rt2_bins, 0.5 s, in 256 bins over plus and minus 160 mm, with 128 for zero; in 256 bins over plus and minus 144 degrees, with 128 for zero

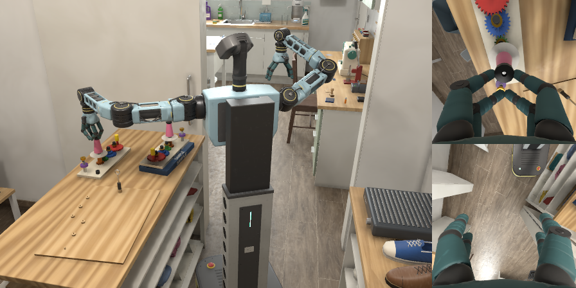R 392 -329 397, 0 0 -100, 0 100 0, 112, tips 19 -66 131, 19 66 131, -19 66 131, -19 -66 131. L 321 672 178, 0 0 -100, -64 -77 0, 25, tips 18 21 131, 19 -21 131, -19 -5 126, -19 8 127. Base. Camera -1524 480 979, 88 -21 -43, -23 -97 -1

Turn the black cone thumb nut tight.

0 128 128 128 128 128 128 0 128 128 128 128 128 128 128 128 128 128 128 128 129 128 128 128 128 128 199 128 139 131 128 115 132 128 126 129 128 131 129 128 128 128
